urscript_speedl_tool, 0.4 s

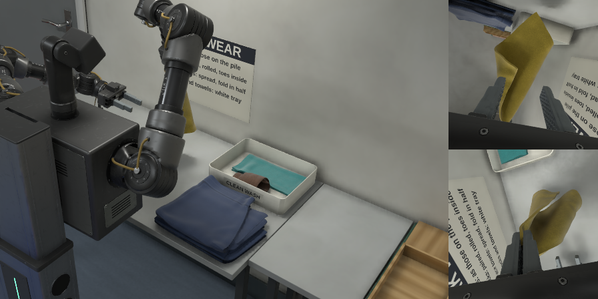R -98 706 1590, 22 93 30, -55 38 -75, 3. L -279 900 1682, 89 17 -43, 44 0 90, 50. Base. Camera 1847, 3 54 84, 100 -5 0

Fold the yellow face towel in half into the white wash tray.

speedl(in_tool([0.000, 0.000, 0.000, 0.00, 0.00, 0.00]), a=5) # right
rq_move(255) # right
speedl(in_tool([0.000, 0.000, 0.000, 0.00, 0.00, 0.00]), a=5) # left
rq_move(138) # left
set_base([0.000, 0.000, 0.000])
